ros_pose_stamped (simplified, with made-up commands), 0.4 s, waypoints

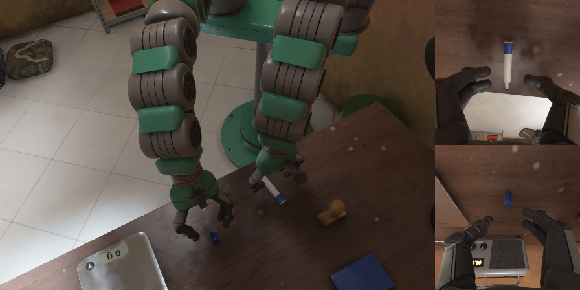R 876 30 92, 25 28 -93, -75 66 0, 50, tips 0 -34 146, 12 33 147, -12 33 147. L 710 131 55, -1 1 -100, 77 -64 -1, 49, tips 0 34 131, 12 -33 132, -12 -33 132. Camera 1062 156 723, -51 -23 -83, -32 95 -7
right_pose: {position: {x: 0.8755, y: 0.0302, z: 0.0925}, orientation: {x: -0.403, y: 0.895, z: 0.078, w: 0.173}}
right_gripper: {position: 0.0498}
right_thumb: {thumb_x: 0.0000, thumb_y: -0.0343, thumb_z: 0.1458}
right_index: {index_x: 0.0115, index_y: 0.0326, index_z: 0.1466}
right_middle: {middle_x: -0.0115, middle_y: 0.0326, middle_z: 0.1466}
left_pose: {position: {x: 0.7099, y: 0.1309, z: 0.0552}, orientation: {x: -0.906, y: -0.424, z: 0.001, w: 0.005}}
left_gripper: {position: 0.0494}
left_thumb: {thumb_x: 0.0000, thumb_y: 0.0339, thumb_z: 0.1308}
left_index: {index_x: 0.0115, index_y: -0.0326, index_z: 0.1317}
left_middle: {middle_x: -0.0115, middle_y: -0.0326, middle_z: 0.1317}

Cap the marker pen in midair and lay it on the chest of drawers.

right_pose: {position: {x: 0.8775, y: 0.0310, z: 0.0826}, orientation: {x: -0.420, y: 0.883, z: 0.092, w: 0.187}}
right_gripper: {position: 0.0499}
right_thumb: {thumb_x: 0.0000, thumb_y: -0.0342, thumb_z: 0.1461}
right_index: {index_x: 0.0115, index_y: 0.0331, index_z: 0.1464}
right_middle: {middle_x: -0.0115, middle_y: 0.0331, middle_z: 0.1464}
left_pose: {position: {x: 0.7102, y: 0.1299, z: 0.0462}, orientation: {x: -0.900, y: -0.436, z: -0.002, w: 0.001}}
left_gripper: {position: 0.0496}
left_thumb: {thumb_x: 0.0000, thumb_y: 0.0340, thumb_z: 0.1303}
left_index: {index_x: 0.0115, index_y: -0.0321, index_z: 0.1314}
left_middle: {middle_x: -0.0115, middle_y: -0.0321, middle_z: 0.1314}
